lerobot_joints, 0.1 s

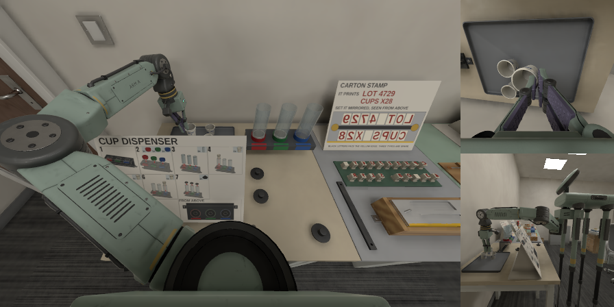R joints -66 109 95 82 -118 -85 -14, 754 200 116, 0 -15 -99, 0 99 -15, 3. Torso joints 610. Base. Head 0 50. Camera 233 0 555, 64 0 -77, 0 -100 0
{"j1.pos": -66.0, "j2.pos": 108.9, "j3.pos": 95.2, "j4.pos": 82.3, "j5.pos": -117.9, "j6.pos": -85.3, "j7.pos": -14.3, "grip.pos": 2, "t1.pos": 609.5, "forward.pos": 0.0, "left.pos": 0.0, "turn_left.pos": 0.0, "pan.pos": 0.0, "tilt.pos": 50.1}

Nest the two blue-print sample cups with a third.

{"j1.pos": -64.3, "j2.pos": 109.2, "j3.pos": 93.0, "j4.pos": 86.1, "j5.pos": -117.5, "j6.pos": -85.2, "j7.pos": -20.5, "grip.pos": 0, "t1.pos": 609.6, "forward.pos": -0.1, "left.pos": -0.2, "turn_left.pos": 0.0, "pan.pos": 0.0, "tilt.pos": 50.0}
